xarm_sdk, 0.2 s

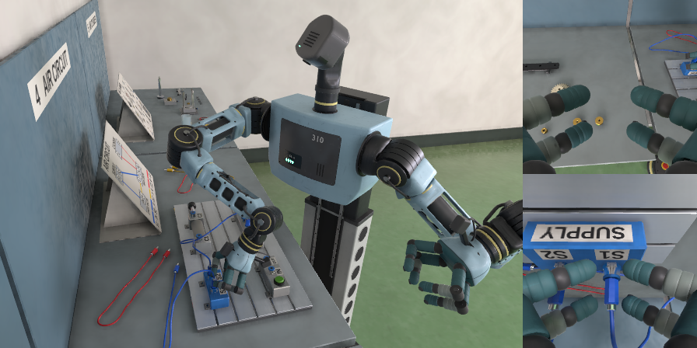R 428 -19 883, 47 -29 -83, 51 86 -1, 19, tips 19 -18 109, 19 18 109, -19 18 109, -19 -18 109. L 376 414 1129, 71 -50 -50, -57 -82 0, 30, tips 19 23 109, 19 -23 109, -19 -23 109, -19 23 109. Base. Camera 927 547 1586, -67 -59 -45, -67 74 4
right.set_servo_cartesian([428.2, -19.4, 883.1, -179.2, 33.9, 149.9])
right.set_gripper_position(146)
right.move_thumb(18.6, -17.8, 108.9)
right.move_index(18.6, 17.6, 108.7)
right.move_middle(-18.6, 18.2, 109.4)
right.move_ring(-18.6, -18.4, 109.3)
left.set_servo_cartesian([375.9, 413.9, 1128.9, 179.5, -60.0, -34.3])
left.set_gripper_position(228)
left.move_thumb(18.5, 23.3, 108.9)
left.move_index(18.6, -22.8, 109.1)
left.move_middle(-18.6, -22.8, 109.1)
left.move_ring(-18.6, 22.8, 109.1)
base.move(0.0, 0.0, 0.0)

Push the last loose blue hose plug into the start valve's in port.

right.set_servo_cartesian([426.8, -25.2, 934.5, -179.1, 33.3, 149.8])
right.set_gripper_position(149)
right.move_thumb(18.6, -18.0, 109.0)
right.move_index(18.6, 17.9, 108.9)
right.move_middle(-18.6, 18.4, 109.7)
right.move_ring(-18.6, -18.3, 109.4)
left.set_servo_cartesian([375.7, 414.0, 1129.2, 179.6, -60.0, -34.3])
left.move_thumb(18.5, 23.3, 108.8)
left.move_index(18.6, -22.6, 108.7)
left.move_middle(-18.6, -22.6, 108.7)
left.move_ring(-18.6, 22.6, 108.7)
